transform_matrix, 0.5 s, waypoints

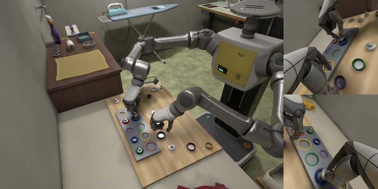R 723 -112 78, 0 0 -100, 94 34 0, 0, tips 17 39 134, 17 61 136, 7 49 68, -11 46 60. L 675 54 71, 0 0 -100, -76 65 0, 31, tips 13 -18 134, 16 -83 135, 7 -47 80, -11 -44 71. Base. Camera 1003 483 713, -38 -68 -62, -84 53 -7
right matrix: -0.343 0.939 -0.001 0.723 0.939 0.343 -0.001 -0.112 0.000 -0.001 -1.000 0.078; gripper: 0.000; thumb: 0.017 0.039 0.134; index: 0.017 0.061 0.136; middle: 0.007 0.049 0.068; ring: -0.011 0.046 0.060
left matrix: -0.646 -0.763 0.002 0.675 -0.763 0.646 0.003 0.054 -0.003 0.001 -1.000 0.071; gripper: 0.031; thumb: 0.013 -0.018 0.134; index: 0.016 -0.083 0.135; middle: 0.007 -0.047 0.080; ring: -0.011 -0.044 0.071
base: 0.000 0.000 0.000

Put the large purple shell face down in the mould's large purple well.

right matrix: -0.343 0.939 -0.001 0.722 0.939 0.343 -0.001 -0.111 -0.001 -0.002 -1.000 0.066; thumb: 0.018 0.051 0.131; index: 0.019 0.049 0.131; middle: 0.007 0.049 0.067; ring: -0.011 0.045 0.061
left matrix: -0.646 -0.763 -0.002 0.674 -0.763 0.646 -0.009 0.052 0.008 -0.004 -1.000 0.052; gripper: 0.032; thumb: 0.014 -0.018 0.134; ring: -0.011 -0.044 0.072
